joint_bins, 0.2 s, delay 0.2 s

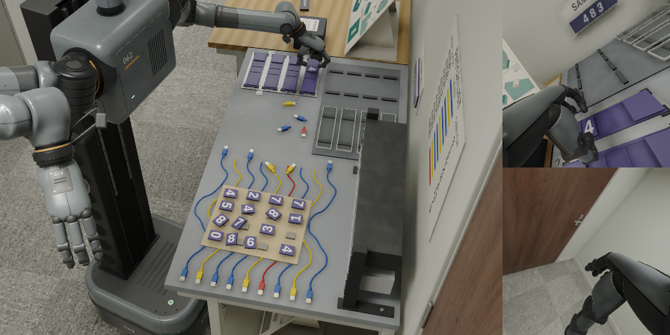R joints 83 144 -68 113 -85 76 -142, 359 -518 483, 0 0 -100, 71 -71 0, 96, tips 17 -13 122, 29 106 123, 6 107 125, -18 107 121. L joints -29 42 26 92 54 -47 -1, 330 660 30, 1 -5 -100, -91 -42 1, 23, tips 17 -19 108, 26 -73 109, 6 -44 65, -14 -42 57. Torso joints 732. Base. Camera 902 -933 1296, -31 61 -73, 89 45 -1

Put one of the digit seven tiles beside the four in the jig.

128 128 128 128 128 128 128 255 128 128 128 128 128 128 128 128 128 128 128 128 125 113 115 158 94 118 154 62 128 128 128 128 128 128 128 128 129 128 129 130 128 128 128 128
